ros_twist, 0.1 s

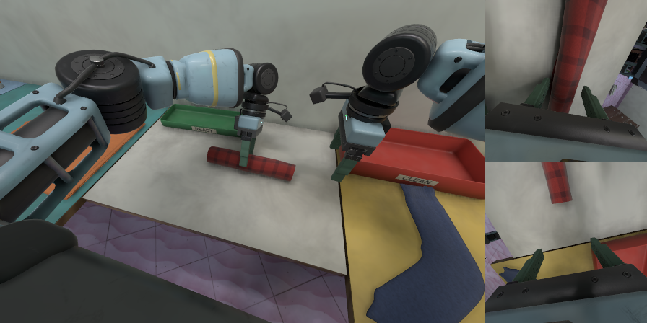R 542 -103 112, 0 1 -100, 100 1 0, 90. L 554 112 34, -47 0 -88, -88 -1 47, 62. Base. Head 17 49. Camera 223 23 411, 63 19 -75, 29 -96 0

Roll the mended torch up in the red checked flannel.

right_twist: {linear: {x: 0.000, y: 0.000, z: 0.000}, angular: {x: 0.00, y: 0.00, z: 0.00}}
right_gripper: {position: 0.090}
left_twist: {linear: {x: -0.007, y: 0.005, z: 0.019}, angular: {x: 0.10, y: -1.04, z: 0.05}}
left_gripper: {position: 0.062}
cmd_vel: {linear: {x: 0.000, y: 0.000}, angular: {z: 0.00}}
head: {pan: 0.00, tilt: 0.00}
